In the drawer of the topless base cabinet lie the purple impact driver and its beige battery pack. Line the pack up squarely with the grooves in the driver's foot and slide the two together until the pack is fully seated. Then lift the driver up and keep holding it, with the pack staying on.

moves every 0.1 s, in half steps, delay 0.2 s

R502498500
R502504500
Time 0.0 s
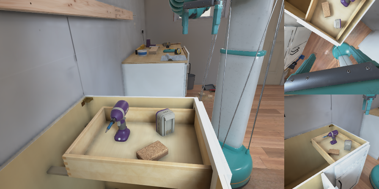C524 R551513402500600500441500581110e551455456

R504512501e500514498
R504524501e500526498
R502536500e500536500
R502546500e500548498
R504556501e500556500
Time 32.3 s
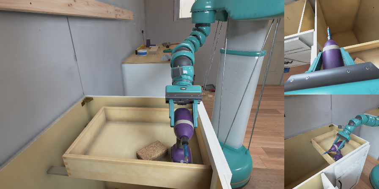C524 R528574350488565425401500516055e553545450

hold
hold
R503494503
R502500500500500500524
R502500500
hold
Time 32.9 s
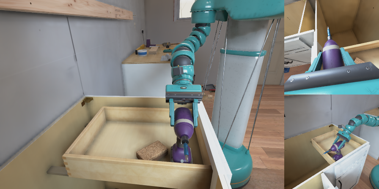C524 R528574350488565425401500516055e553545450

hold
hold
hold
R502504502
R505500507
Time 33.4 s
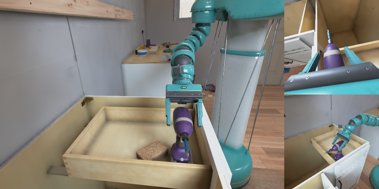C524 R528574350488565425401500516079e553544450

R505496515
R508494528498500502500
R509494541
R510494554
R513500560504500501460
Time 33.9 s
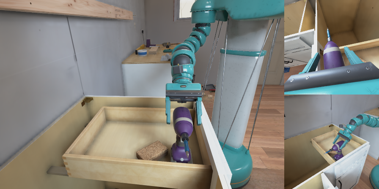C524 R529573353488564424401500516079e556548452

R514516567509500498460
R514528563511500498460
R510550547511500498500
R507568530511500498460
R507588522513498499460
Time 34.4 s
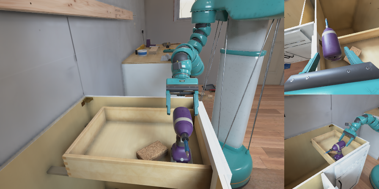C524 R531575369488567426401500517071e568557457

R505610513515498497460
R501586504509500498466
R503566503506500499500
R505550495
R499534485504500501500
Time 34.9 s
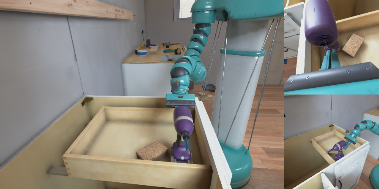C524 R532596375489572432401500516000e571567460

R497520485
R500514492
R503506497500500498500
hold
hold
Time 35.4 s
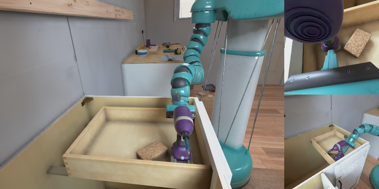C524 R532605372489574434401499516000e569570460

hold
R500498498
R501500494
R500500492
R500500490
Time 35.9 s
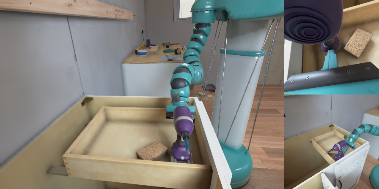C524 R532605371489574434401500516000e568570460

R500500490
R502500490
R500498490
R500498490
R500498492
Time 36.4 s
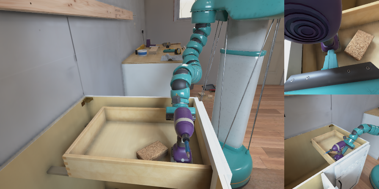C524 R531606369489574434401500516000e566569459

R500500492
R500502490
R503504488
R503506486
R502506484
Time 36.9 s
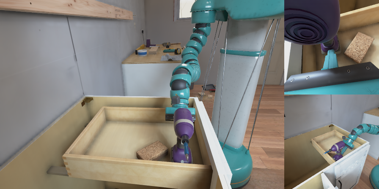C524 R531605367489574434401500516000e563567458

R502508480
R503508478
R502510474
R501512469
R501512467
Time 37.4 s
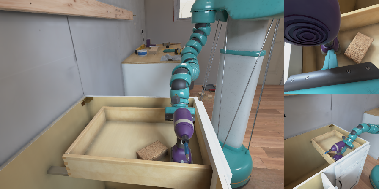C524 R530605367489575434401500517000e562566457

R499504496500500500500
R501506494
R499506494
R504506493
hold
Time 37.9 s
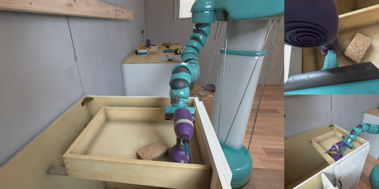C524 R530604367489575435401500517000e562566457

hold
R505506497500498500540
R509506504500498500540
R512502517498500502540
R514494530498500502540
R511474533498500502540
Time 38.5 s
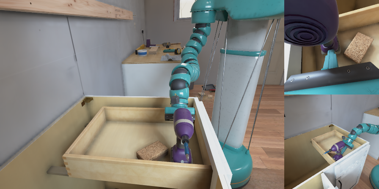C524 R530605367490575435401500516001e563567458

R506454526500500502540
R505436513500500500523
R502424498
R498416489498500502500
R500418484
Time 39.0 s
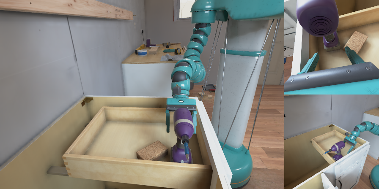C524 R533596374489574433401500516085e570567459

R496428470496500501500
R496446456
R493466441
R493486433496498501500
R491498441
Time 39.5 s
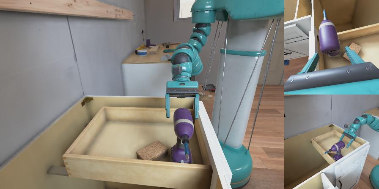C524 R531577367489572432401500516085e564553455

R493502451
R494504462
R496508470
R499504479
R499504487498502500500
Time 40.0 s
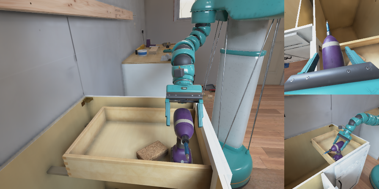C524 R529576352489571431401499515085e552542449

hold
R502500498500500500500
hold
R502498500500500500460
R502498502500500500460
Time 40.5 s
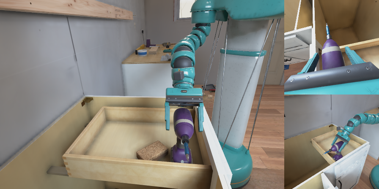C524 R528577349488571430401500516085e551539447

R502500502500500500460
R502500500500500500460
R502498500500500500460
R502498500500500500490
R502498500500500500490
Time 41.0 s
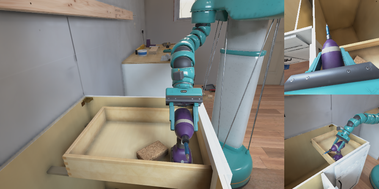C524 R528577349489571430401500516055e550539447

R502498500500500500490
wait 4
R503494503
R505486507
R505468513
R505444515
R504420511
R504404509
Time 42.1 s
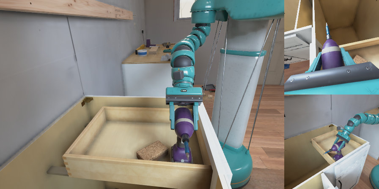C524 R529576350489572431401501516056e551539448

R503396503
R502396500
R502406500
R502412500
R502432502
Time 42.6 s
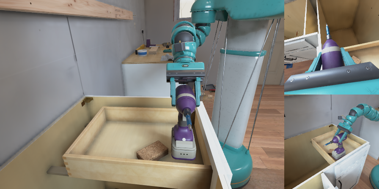C524 R529556352489572431401501516056e550527448

R502456502
R502474502500500502500
hold
hold
hold
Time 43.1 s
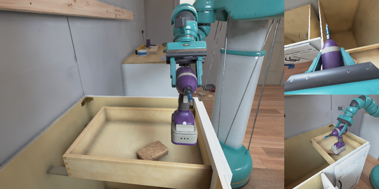C524 R529542352489571430401500516056e549517447

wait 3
R501492504
hold
hold
R503490505
hold
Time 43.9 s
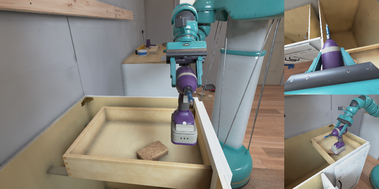C524 R529542352489571430401500516056e549517447

hold
hold
hold
hold
hold
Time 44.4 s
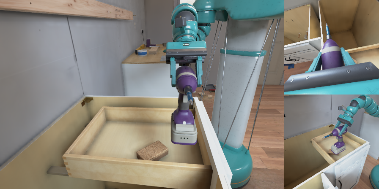C524 R529542352489571430401500516056e549517447

hold
hold
hold
hold
hold
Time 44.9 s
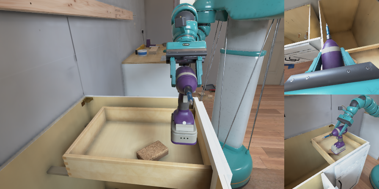C524 R529542352489571430401500516056e549517447

done
